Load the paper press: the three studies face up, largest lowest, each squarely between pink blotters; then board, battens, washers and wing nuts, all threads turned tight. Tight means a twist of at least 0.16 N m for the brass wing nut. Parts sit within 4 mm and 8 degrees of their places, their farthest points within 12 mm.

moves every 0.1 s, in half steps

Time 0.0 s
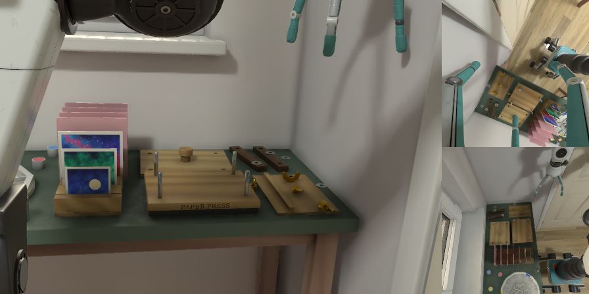C517 R545515434500600500401500485175t500404700i583548700m417548700e561440345

R498498498
R498494498t500506500i495497500m505497500
R498488498t500512500i490494500m510494500e512514501
R498486498t500512500i490494500m510494500e514518501
Rt500511500i491495500m509495500
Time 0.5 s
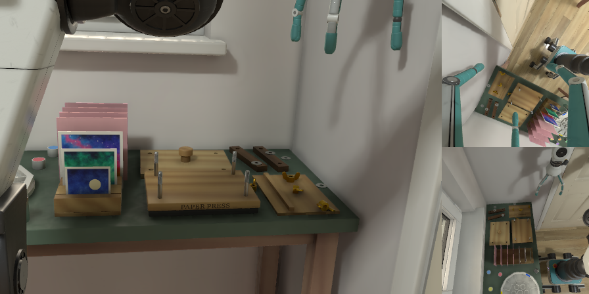C517 R545514434500600500401500485157t500415700i574542700m426542700e562441345

Rt500511500i490495500m510495500
Rt500511500i490495500m510495500
Rt500511500i491495500m509495500
Rt500511500i491494500m509494500
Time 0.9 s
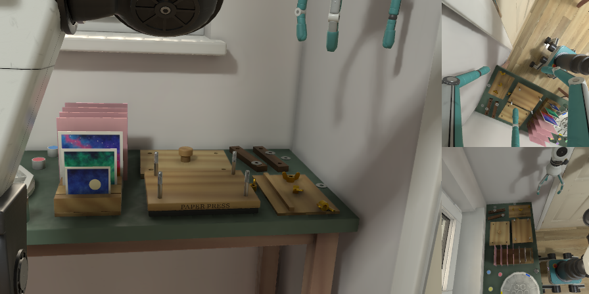C517 R545513434500600500401500485130t500429700i562536700m438536700e563442346

Rt500511500i491494500m509494500
Rt500511500i490494500m510494500
R496496496t500511500i490494500m510494500
R494496496t500511500i490494500m510494500
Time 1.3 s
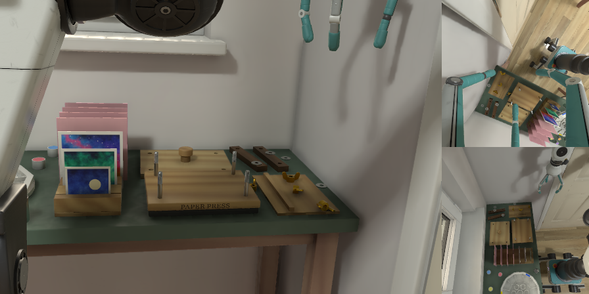C517 R545513434500600500401500485102t500443700i550529700m450529700e563442346

Rt500511500i490494500m510494500
R496496498t500501500i498499500m502499500
Rt500510499i488493499m512493499
Rt500503500i498499500m502499500
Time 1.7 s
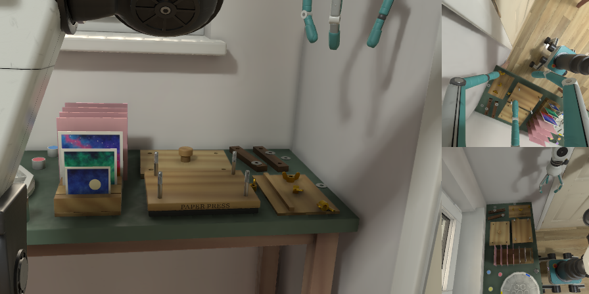C517 R545513433500600500401500485083t500452700i542524700m458524700e563441345

Rt500501500
Rt500499500i501501500m499501500
hold
hold
Re508496501
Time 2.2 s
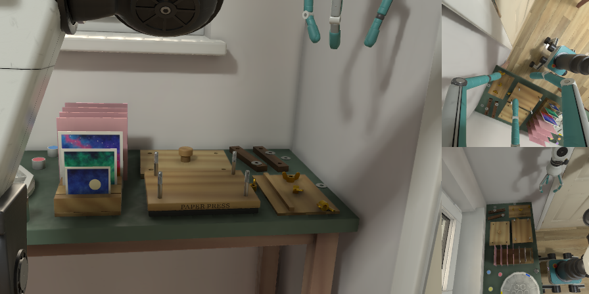C517 R545513433500600500401500485076t500456699i538522699m462522699e563441345

R498500498
Re512488503
Re514484503
Re514480503
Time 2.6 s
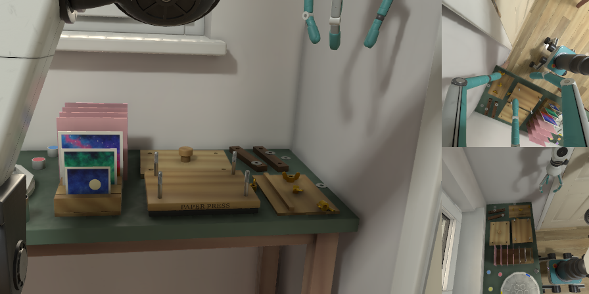C517 R545513433500600500401500485076t500456699i538522699m462522699e564439346

Re516478505
Re516478505
Re516474505
Re516472505
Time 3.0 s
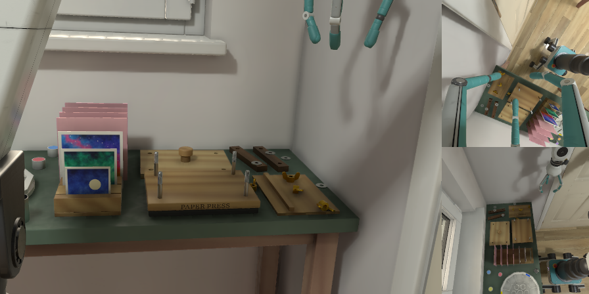C517 R545513433500600500401500485076t500456699i538522699m462522699e566435347

Re518470507
Re518468507
Re517466509
Re517466509
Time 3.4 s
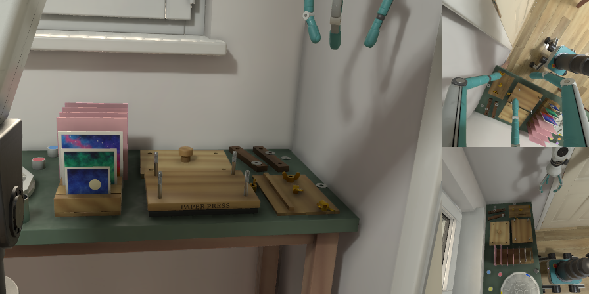C517 R545513433500600500401500485076t500456699i538522699m462522699e569428348

Re517464509
Re515464511
Re515464511
Re513464513
